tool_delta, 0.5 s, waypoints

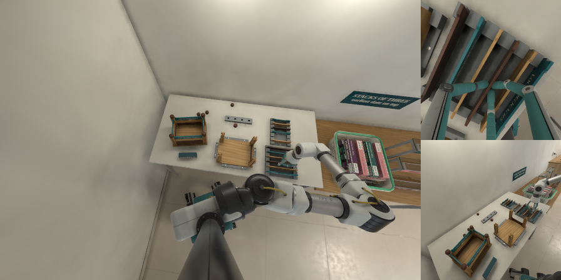R 497 1095 277, 0 100 0, -14 0 -99, 8, tips 0 -12 199, 6 4 200, -10 6 200. Base. Camera 1134, -1 92 39, 100 1 0

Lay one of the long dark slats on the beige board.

R484502412500500500502t500516494i480487489m521487491 B500500500
